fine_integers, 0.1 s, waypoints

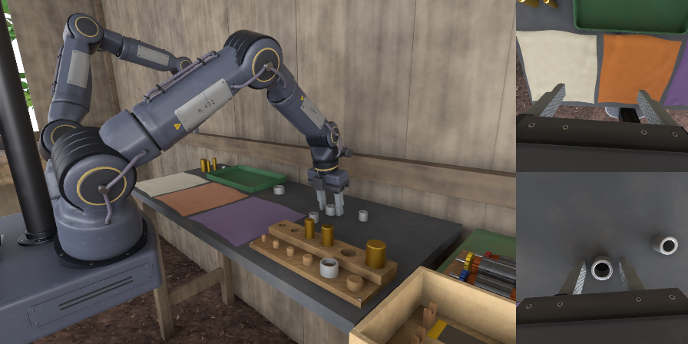R 640 -226 17, 17 0 -99, 0 -100 0, 50. L 478 322 233, 0 0 -100, 0 -100 0, 110. Base. Camera -17 -752 359, 58 77 -26, 79 -62 -6
63980,-22616,1728,31288,-50,2709,4982,47806,32151,23312,-31414,-4,28,11000,0,0,0

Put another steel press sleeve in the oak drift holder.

64005,-22535,1749,31325,-47,2719,4482,47801,32115,23324,-31412,-4,11,11000,0,0,0
